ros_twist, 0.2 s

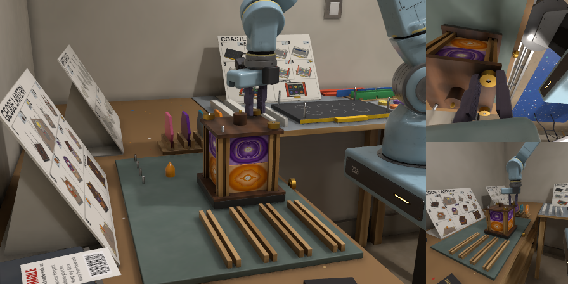R 445 -36 181, 0 0 -100, -93 -36 1, 24. Base. Camera 806 905 406, -25 -92 -29, -97 26 0

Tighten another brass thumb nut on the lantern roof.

twist: {linear: {x: -0.001, y: 0.021, z: -0.001}, angular: {x: 0.01, y: 0.02, z: -2.04}}
gripper: {position: 0.016}
cmd_vel: {linear: {x: 0.000, y: 0.000}, angular: {z: 0.00}}
